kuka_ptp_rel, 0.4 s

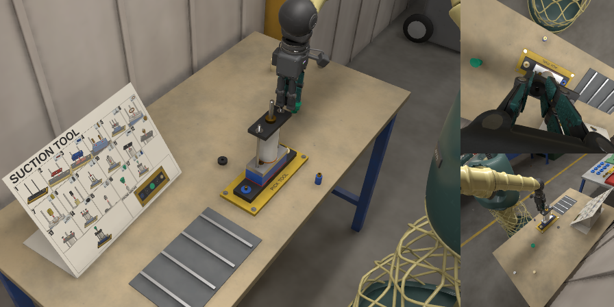R joints 147 40 33 132 -64 -57 -99, 538 -196 264, 0 0 -100, 31 95 0, 25. Torso joints 631. Base. Camera 521 848 1058, 11 -71 -69, -99 -16 1

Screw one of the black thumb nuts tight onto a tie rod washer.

PTP_REL {A1 -1.06, A2 -0.12, A3 -0.38, A4 -1.72, A5 -0.24, A6 0.11, A7 -1.34}
GRIP(0.0)
